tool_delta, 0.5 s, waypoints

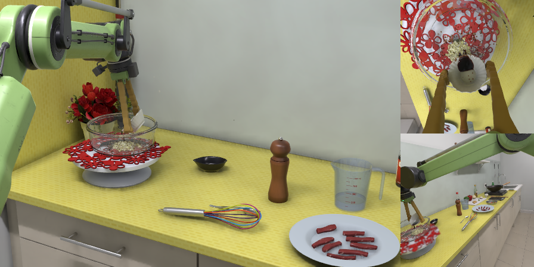R -191 596 1759, 18 98 1, 19 -4 98, 87. Camera 1631, 0 34 94, 100 0 0

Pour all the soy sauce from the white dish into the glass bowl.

R503502494498476491479
